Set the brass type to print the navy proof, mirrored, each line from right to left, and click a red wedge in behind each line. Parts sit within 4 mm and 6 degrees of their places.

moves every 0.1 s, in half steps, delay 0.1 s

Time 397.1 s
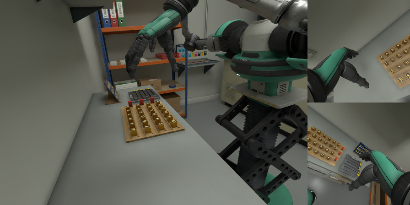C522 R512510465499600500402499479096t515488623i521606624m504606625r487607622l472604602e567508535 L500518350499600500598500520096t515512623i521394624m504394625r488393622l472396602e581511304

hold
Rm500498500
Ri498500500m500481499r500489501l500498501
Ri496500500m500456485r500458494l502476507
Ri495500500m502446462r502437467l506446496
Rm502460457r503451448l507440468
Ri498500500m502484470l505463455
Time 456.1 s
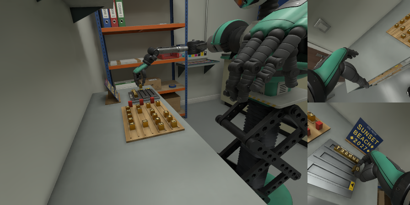C522 R473563489497600501403498475006t515532624i515562625m507544563r490542556l478542551e571516537 L546522312500600500598500520096t515512623i521394624m504394625r488393622l472396602e648500293

R501522498
R500522500
R501522503
R500520504
R500512504
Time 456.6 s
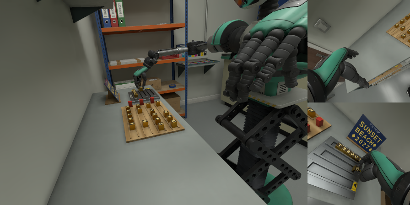C522 R473569489497600501403498475006t515532624i515562625m507544563r490542556l478542551e571518536 L546522312500600500598500520096t515512623i521394624m504394625r488393622l472396602e648500293

hold
hold
R500502500t502513497i502487496
Rt501504499i501495499
Rt500499500i500501500
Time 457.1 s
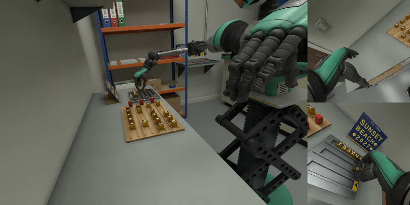C522 R473570490497600501403498475006t515532624i515562625m507544563r490542556l478542551e572518536 L546522311500600500598500520096t515512623i521394624m504394625r488393622l472396602e648500293

Ri500502500
Rt500499500i500502500
R500496500t500498500i500502500
R500474500t500495500i500504500m500500502r500499501l500499501
R502454496i500504500m500499505r501497503l500500503
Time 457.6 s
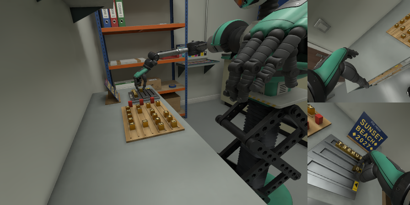C522 R473570490497600501403498475010t515530624i515565626m507544563r490542556l478542551e571518536 L546522312500600500598500520096t515512623i521394624m504394625r488393622l472396602e648500293

R508446477m500499507r500499506l500499504
R516450452m499499507r500499505e492490498
R527468424m499500502l501498504
R534484405499500497500m500500502r500500502
R540498394m500500502r500500502l501499503
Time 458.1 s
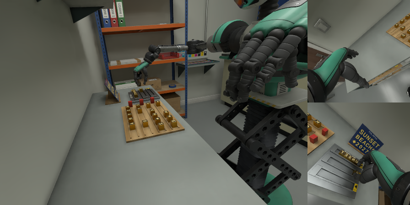C522 R476559481497600501403497475015t515525624i515569626m506543571r490540562l478540556e570516536 L546522312500600500598500520096t515512623i521394624m504394625r488393622l472396602e648500293

R538498393r500500502
R540500394m500501502r500500502
R540500394r500500502l500500501
R538502393
R538502393
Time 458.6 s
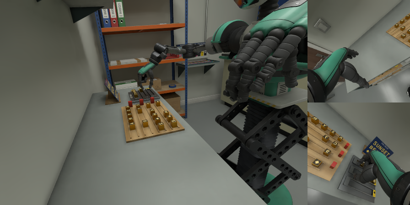C522 R486559454499600500403499475016t515525624i515569626m506544574r490540565l479539559e560523529 L546522312500600500598500520096t515512623i521394624m504394625r488393622l472396602e648500293

R538500393
R540500394e447522434
R540500394
R539500396500498500500
R537502395
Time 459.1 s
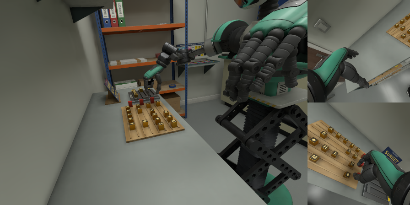C522 R496560427499600500403499475016t515525624i515569626m506544574r490540566l478539560e547530513 L546522312500600500598500520096t515512623i521394624m504394625r488393622l472396602e648500293

R538500393
R538500393e463510403
R540500394498500499500e468506402
R539500396e475504401
R539502396e483504399
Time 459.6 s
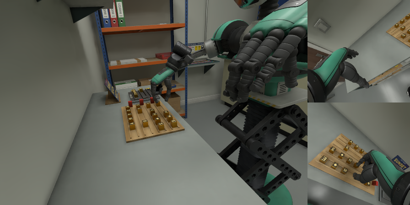C522 R505560400499600500403499474016t515525624i515569626m506544574r490540566l478539560e537534489 L546522311500600500598500520096t515512623i521394624m504394625r488393622l472396602e648500293

R535502403e492500403
R532508413e499502416
R522516441
R511524470
R505520491
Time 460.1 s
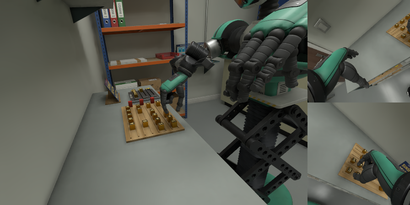C522 R514562377500600500403500474016t515525624i515569626m506544574r490540566l478539560e535535467 L546522311500600500598500520096t515512623i521394624m504394625r488393622l472396602e648500293

hold
hold
hold
R498514499
R498530499
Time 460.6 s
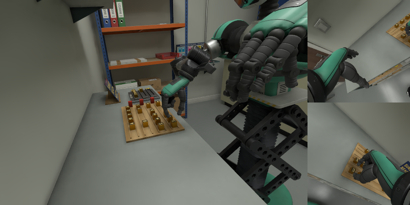C522 R514565376499600500403499474016t515525624i515569626m506544574r490540566l478539560e536536466 L546522311500600500598500520096t515512623i521394624m504394625r488393622l472396602e648500293

R500538500
R500532500500498500500
R500520500
hold
hold
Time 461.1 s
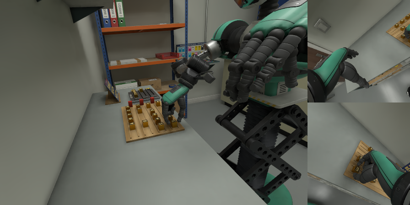C522 R514572376500600500404500473016t515525624i515569626m506544574r490540566l478539560e537539467 L546522311500600500598500520096t515512623i521394624m504394625r488393622l472396602e648500293

hold
Rt500505500i500494500
hold
Rt500505500i500494500
Rt499504500i500494500
Rt500504500i500497500
Rt501505499i501493498r500500499
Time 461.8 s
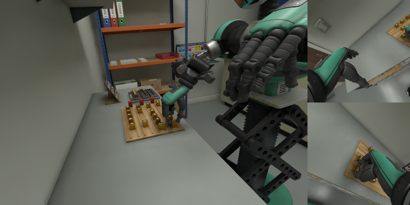C522 R514572376500600500404500473008t515530625i515563626m506544574r490540566l478539560e537539467 L546522311500600500598500520096t515512623i521394624m504394625r488393622l472396602e648500293

Rt501512496i502487495m500500497r500500497l501500497
Rt502517494i503482493
R500486500i503484494m500500497r500500497
R500464500t502519494i503483494m500500497r500500497l501500497
R499440506m500500497e488472498
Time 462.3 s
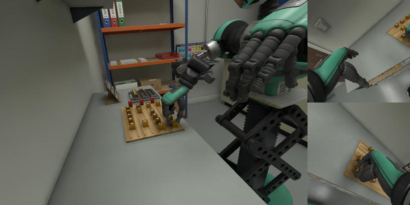C522 R514571376500600500404500473006t515531624i516560625m507544571r490540563l479539557e537539467 L546522311500600500598500520096t515512623i521394624m504394625r488393622l472396602e648500293

R494428515m500500497r500500497l500500498
R487438538t502518494m500500497r500501497l500500498
R475460568
R467480593m500500497r500501498l500501498
R460492606
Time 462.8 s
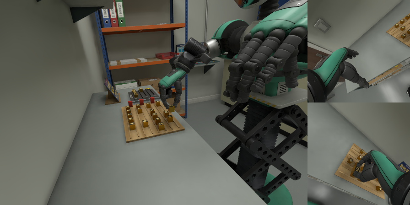C522 R512557383499600500404499473006t515531624i516561626m507544567r490540559l479539553e534533472 L546522311500600500598500520096t515512623i521394624m504394625r488393622l472396602e648500293

R462498607m500500497r500501498e517494601
R462500607e524488601
R462498607502502501500m500501498r499501499l500501499e532488598
R462500607e538488595
R462500607e543484590
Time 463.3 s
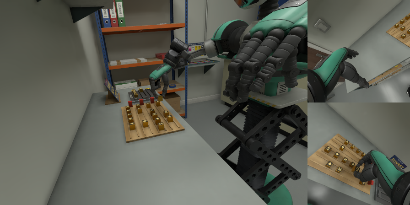C522 R501556410499600500404499474006t515531624i516561626m507545563r490541556l478541552e539532498 L546522311500600500598500520096t515512623i521394624m504394625r488393622l472396602e648499293

R460500606r500502499e546482585
R460498606e550478581
R462500607e552476573
R462500607e555472567
R462500607
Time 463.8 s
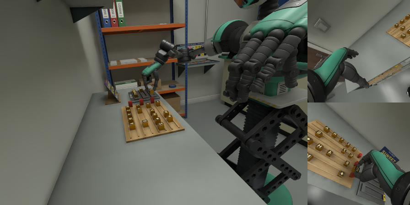C522 R491556437499600500403499474006t515531624i516561626m507545562r490543556l478541551e551527519 L546522311500600500598500520096t515512623i521394624m504394625r488393622l472396602e648500293

R462500607
R460500606
R460500606501502503500
R462500607
R465504601
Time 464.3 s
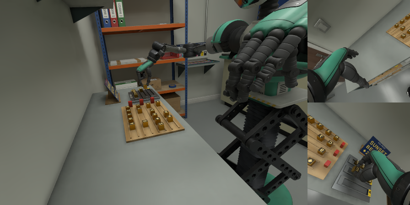C522 R481557464498600500403498474006t515531624i516561626m507545562r490543556l478541551e564520532 L546522312500600500598500520096t515512623i521394624m504394625r488393622l472396602e648499293

R468512591
R476524567
R486532535
R496530512
R498516504500500500500
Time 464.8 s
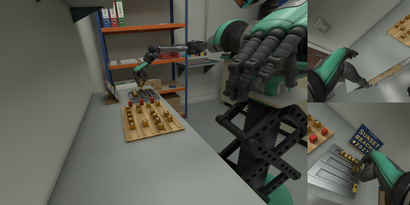C522 R474561484498600500403498475006t515531624i516561626m507545562r490543556l478541551e570517536 L546522312500600500598500520096t515512623i521394624m504394625r488393622l472396602e648499293

hold
hold
R503498499
R501504498
R501512498
R501520498
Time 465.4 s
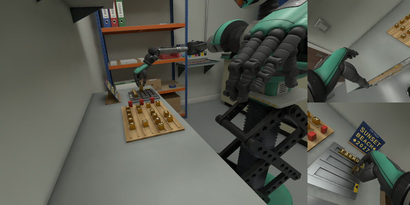C522 R474563484497600500403498475006t515531624i516561626m507545562r490543556l478541551e570517536 L546522312500600500598500520096t515512623i521394624m504394625r488393622l472396602e648499293

R500522500
R499522502
R498522504
R500516504
hold
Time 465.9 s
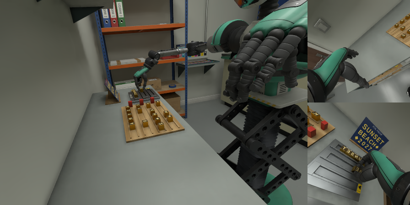C522 R474569485498600501403498475006t515531624i516561626m507545562r490543556l478541551e570519536 L546522312500600500598500520096t515512623i521394624m504394625r488393622l472396602e648499293

hold
hold
R500500500t501509498i501491498
R500502500t500499500i500499500
Ri500501500
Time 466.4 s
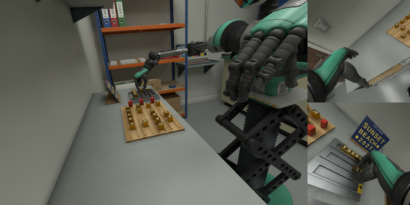C522 R474570485497600500403498475007t515531624i516561626m507545562r490543556l478541551e571519536 L546522311500600500598500520096t515512623i521394624m504394625r488393622l472396602e648499293

Rt500499500i500501500
Rt500498500i500502500
R500494500t500497500i500502500
R500474500t500495500i500506499m500499504r500498504l500500502
R500454496t500497500i500505499l500499503
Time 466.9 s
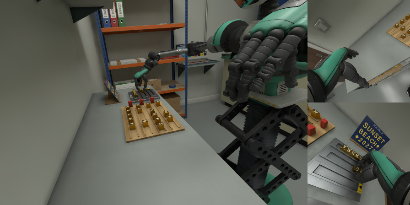C522 R474570485498600500403498475012t515527624i516564626m507545562r490543556l478541551e571519536 L546522312500600500598500520096t515512623i521394624m504394625r488393622l472396602e648499293

R500446475t500499500i499503500m500498508r500498507l501498506
R501454451m500499507
R499470420m499500506r500500504l500500503e458516473
R498486402m499500502r500500502l500500502e449522464
R500496389m500500502r500500502
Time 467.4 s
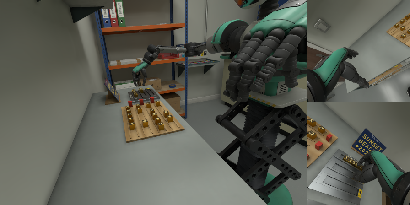C522 R474559473498600500403498475016t515525624i515569626m506543572r490541564l478540558e566520533 L546522312500600500598500520096t515512623i521394624m504394625r488393622l472396602e648499293

R501500387
R501500387r500500501l501500501
R500500389m500501501
R500500389499498497500
R501502387e445516424
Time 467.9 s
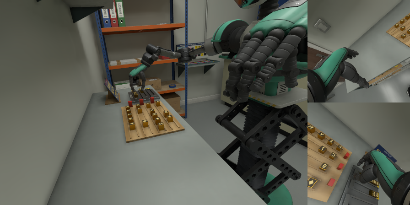C522 R474559445498600500403498475016t515525624i515569626m507543574r490541566l479539559e551527519 L546522312500600500598500520096t515512623i521394624m504394625r488393622l472396602e648499293

R501500387500500500500e449510421
R500500389e454508417
R500500389e460508413
R500502389e464504409
R500500389
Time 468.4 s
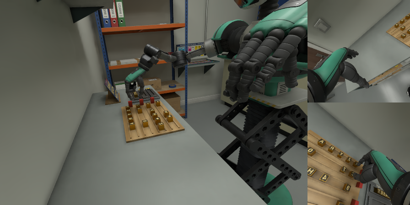C522 R474560416499600500403499474016t515525624i515569626m507544574r490541566l479539559e539531498 L546522311500600500598500520096t515512623i521394624m504394625r488393622l472396602e648500293

R500500389
R501500387
R502502390498500499500
R500502396
R499506411e500484419
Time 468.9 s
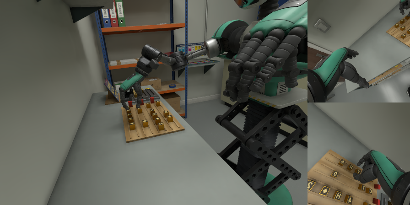C522 R474560387500600500403500474016t515525624i515569626m507544574r490541566l479539559e533530472 L546522311500600500598500520096t515512623i521394624m504394625r488393622l472396602e648500293

R500516439
R501524469
R500522491
hold
hold
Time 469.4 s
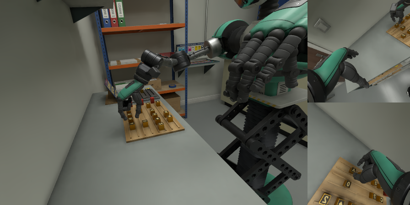C522 R474564376500600500403500474016t515525624i515569626m507544574r490541566l479539559e534529460 L546522311500600500598500520096t515512623i521394624m504394625r488393622l472396602e648500293

hold
R500514500500498500500
R500530500
R499538502
R499532502
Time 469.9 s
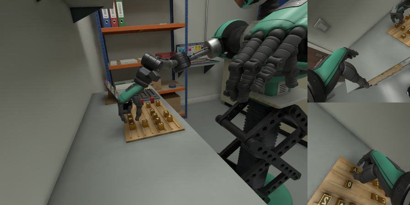C522 R474568376500600500404500473016t515525624i515569626m507544574r490541566l479539559e534530460 L546522311500600500598500520096t515512623i521394624m504394625r488393622l472396602e648500293

R500520500
hold
hold
hold
Rt500503500i500495500
Rt500505500i501493500
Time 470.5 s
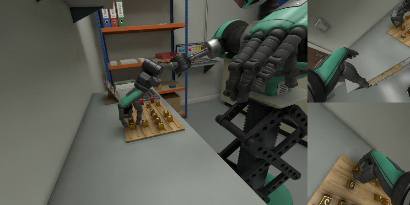C522 R474572376500600500404500473016t515525624i515568626m507544574r490541566l479539559e535532460 L546522311500600500598500520096t515512623i521394624m504394625r488393622l472396602e648500293

Rt500505500i501493500
Rt500505500i501493500
Rt499500500i500497500
Rt500506498i501492497m500500499
Rt501513496i502487495m500500497r500500497l500500498
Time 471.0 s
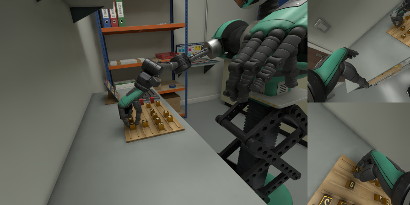C522 R474572376500600500404500473009t515529625i516561626m507544574r490541566l479539559e535532460 L546522311500600500598500520096t515512623i521394624m504394625r488393622l472396602e648500293

Rt502518494i503483493
R500494500m500500497r500500497l501500497
R500474500t502518494m500500497r500500497
R501452503i502483494m500500497l501501498
R501434512m500500497r500500497l500500498
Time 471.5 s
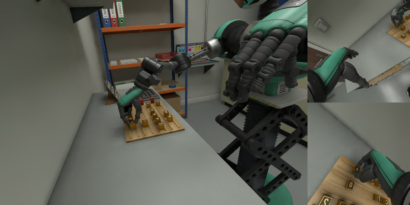C522 R473569376500600500404500473006t515531624i516560625m507544570r490541561l479539556e535532460 L546522311500600500598500520096t515512623i521394624m504394625r488393622l472396602e648500293

R500430525
R500446556t502517495m500500497r500501497l500500498e489482551
R503468585e494496580
R502490607m500500497r500501498l500501498e501508600
R503498615e511512603
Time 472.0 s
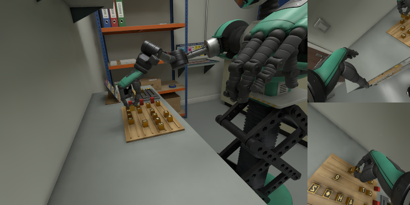C522 R474556389499600500404499473006t515531624i515560626m507544566r490541558l479540553e533527469 L546522311500600500598500520096t515512623i521394624m504394625r488393622l472396602e648500293

R503502615502500501500m500501497r499501498e518510602
R503498615
R504502613r500501499l500501499
R501500614
R503500615
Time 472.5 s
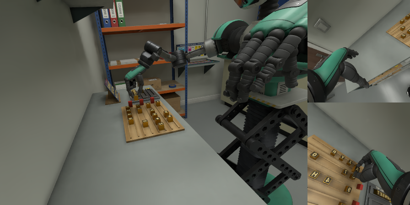C522 R474556418498600500404498473007t515531624i515560626m507545562r490542556l478541551e537530495 L546522311500600500598500520096t515512623i521394624m504394625r488393622l472396602e648500293

R503500615500502500500
R504500613e550482585
R502500612
R502500612
R502500612
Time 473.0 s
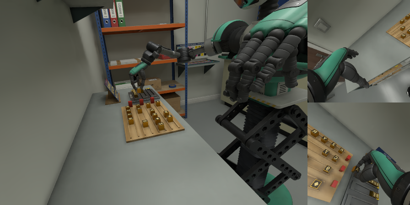C522 R475556447498600500403498474007t515531624i515560626m507545562r490543556l478541551e550527517 L546522311500600500598500520096t515512623i521394624m504394625r488393622l472396602e648500293

R502500612
R503500610
R503510601
R502518587
R501528555
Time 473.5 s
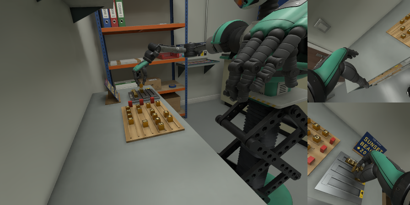C522 R475558474498600500403498474007t515531624i515560626m507545562r490543556l478541551e565520532 L546522312500600500598500520096t515512623i521394624m504394625r488393622l472396602e648500293

R500532525
R502524505
hold
R500500500
hold
R500502500
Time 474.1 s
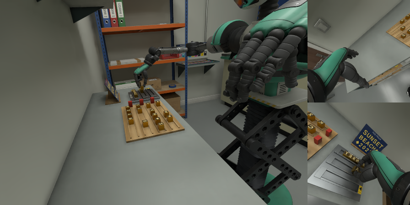C522 R475563480498600500403498474007t515531624i515560626m507545562r490543556l478541551e569519535 L546522311500600500598500520096t515512623i521394624m504394625r488393622l472396602e648500293

R501508498
R499516497
R499522497
R500524500501500503500
R501522503
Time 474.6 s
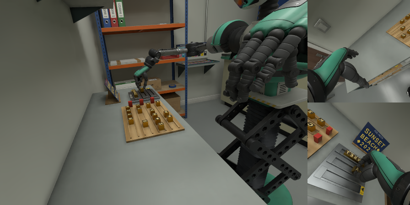C522 R475567479498600500403498474007t515531624i515560626m507545562r490543556l478541551e569520535 L546522312500600500598500520096t515512623i521394624m504394625r488393622l472396602e648500293

R500520504
hold
R499504502
hold
hold
Rt501509498i502491498
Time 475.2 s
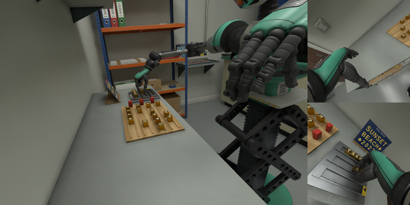C522 R475570480497600501403497474007t515531624i515560626m507545562r490543556l478541551e569520535 L546522311500600500598500520096t515512623i521394624m504394625r488393622l472396602e648500293

R502502501t500499500i500499500
Ri500501500
R500502500t500498500i500501500
Rt500498500i500502500
R500494500t500497500i499502499
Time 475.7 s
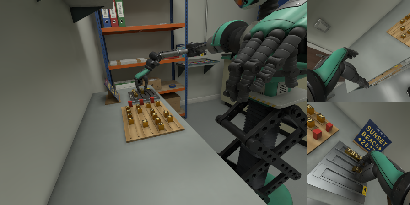C522 R475570480497600501403497474010t515529624i516563626m507545562r490543556l478541551e570520535 L546522311500600500598500520096t515512623i521394624m504394625r488393622l472396602e648500293

R500476500t500495500i499507499m500499504r500500503l500500502
R499458497t500497500i500506499r500499504l500499503
R500448479t500499500i500503500m500499508r500498507l501498506
R500452457499500497500e477498488
R499466429m499500503r500500503l500500503e459512474
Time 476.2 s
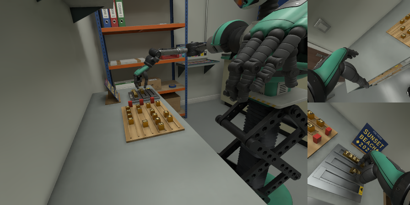C522 R475564479497600501403497474017t515525624i515569625m507544567r490541560l478540555e569520535 L546522312500600500598500520096t515512623i521394624m504394625r488393622l472396602e648500293

R498484409m499500502r500500502l500500502
R499498395m500500502r500500502
R500500394m500500502
R500502394501500498500m500500502r500500501l500500501
R500502394m500500502
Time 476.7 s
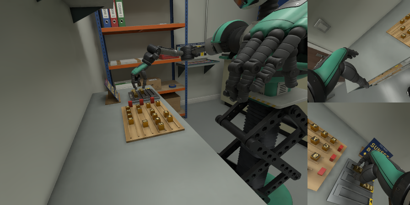C522 R475560456498600500403498474016t515525624i515569625m506543572r490541565l478539559e556525525 L546522311500600500598500520096t515512623i521394624m504394625r488393622l472396602e648500293

R499500395
R500502398500498500500e453514430
R500504405e460508434
R501508417498500499500
R501518446
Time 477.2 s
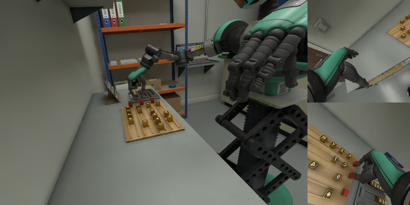C522 R475560430500600501404500473016t515525624i515569625m506543574r490541565l478539559e543530507 L546522311500600500598500520096t515512623i521394624m504394625r488393622l472396602e648500293

R501524473
R500520491
hold
hold
hold
